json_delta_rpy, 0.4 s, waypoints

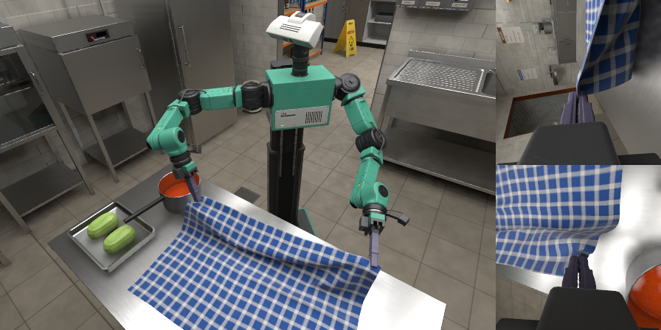R 397 -450 140, 30 21 -93, -64 -69 -35, 2. L 733 36 131, 88 -41 -26, -24 9 -97, 2. Camera 1131 -335 831, -79 8 -61, 13 99 -4

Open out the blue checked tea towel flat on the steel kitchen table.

{"right": {"position": {"x": -53.3, "y": 42.9, "z": -80.3}, "rotation": {"roll": -9.4, "pitch": 12.6, "yaw": 4.3}, "grip": 0.00}, "left": {"position": {"x": -44.2, "y": 36.7, "z": -72.8}, "rotation": {"roll": 3.6, "pitch": 7.0, "yaw": -2.5}, "grip": 0.00}}
